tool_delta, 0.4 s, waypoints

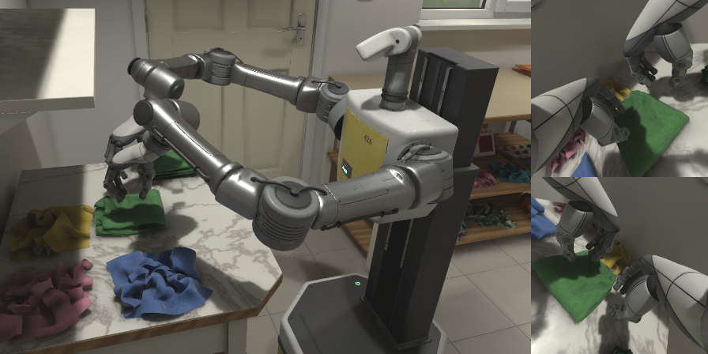R -314 577 1043, -2 100 -4, -81 -4 -59, 29, tips 15 28 134, 25 73 136, 7 73 135, -11 74 131. L -285 576 933, -4 100 1, 100 4 0, 30, tips 15 -28 134, 25 -74 135, 6 -74 135, -11 -74 132. Base. Camera 1457, 2 49 87, 100 -5 0

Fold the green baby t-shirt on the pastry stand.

R513486507496499501503t500498500i500501500m500501500r500501500 L496521507504500499504t500502500i500498500m500498500r500498500 B500500500
